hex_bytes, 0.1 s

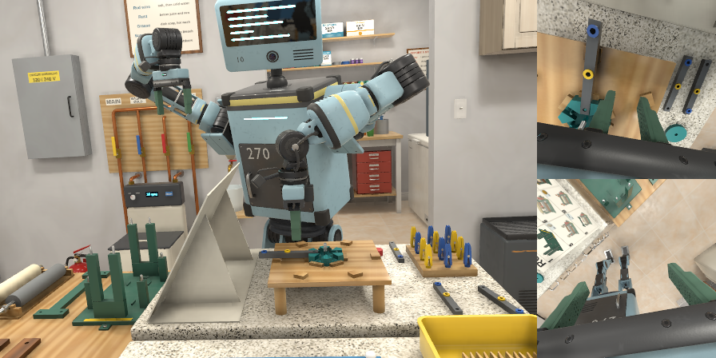R -292 19 1359, 0 100 0, -83 0 56, 110. L 47 318 997, 0 100 0, 10 0 99, 32. Base. Camera 1336, -1 18 98, 100 6 0

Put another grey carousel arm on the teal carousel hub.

8008008008008008000007EA94282A8027FE7F5B5F800800800
